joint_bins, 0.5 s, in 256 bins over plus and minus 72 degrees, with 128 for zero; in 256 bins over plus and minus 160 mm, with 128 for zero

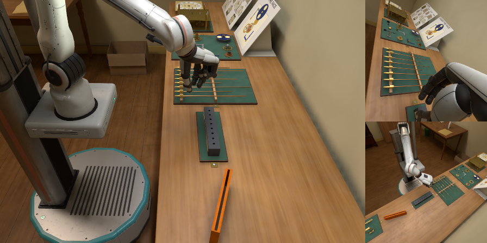R joints 19 2 114 24 71 -112, 534 -14 161, -1 3 -100, 60 80 2, 23, tips 22 41 177, 34 85 178, 9 86 178, -14 57 94, -30 56 85. Torso joints 430. Base. Camera 497 -870 743, 0 74 -67, 100 1 1

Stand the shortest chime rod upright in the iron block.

108 145 122 135 130 104 12 129 136 127 127 123 127 128 124 127 128 129 127 128 128 127 128 128 128 128
